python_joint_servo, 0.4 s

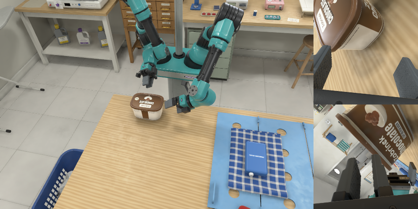R joints -34 33 140 34 -62 -85, 507 -50 115, 93 15 -34, -37 45 -81, 20. L joints 0 39 96 47 54 -2, 607 120 74, 3 -83 -55, -48 47 -74, 94. Camera 1467 363 1015, -65 -25 -71, -29 95 -7
right.servo_j([-0.592, 0.577, 2.438, 0.594, -1.083, -1.491])
right.gripper.move(0.020)
left.servo_j([-0.004, 0.678, 1.675, 0.826, 0.935, -0.040])
left.gripper.move(0.094)

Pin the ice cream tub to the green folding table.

right.servo_j([-0.678, 0.739, 2.413, 0.740, -1.369, -1.759])
left.servo_j([-0.018, 0.703, 1.671, 0.902, 0.943, 0.604])
